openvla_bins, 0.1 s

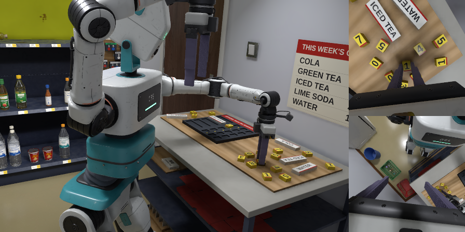R 60 -108 848, -5 95 31, 31 -28 91, 128. L 357 180 1281, -5 95 31, -5 31 -95, 27. Base. Camera 584, 5 -95 -31

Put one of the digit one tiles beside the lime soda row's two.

128 128 128 128 128 128 255 128 124 127 128 128 128 0 128 128 128
